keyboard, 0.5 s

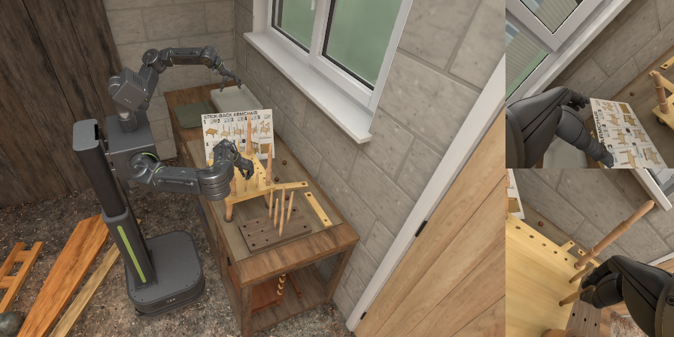R -15 966 1001, -1 100 0, 98 1 22, 2, tips 13 31 105, 18 48 106, 3 44 106, -11 39 102, -23 41 92. L -101 748 1408, 0 100 0, -92 0 -39, 81, tips 13 10 103, 18 -89 104, 3 -90 105, -11 -90 102, -24 -88 86. Base. Camera 1243, 1 68 73, 100 -2 0

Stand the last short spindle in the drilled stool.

R> a2 f9 s1 x2
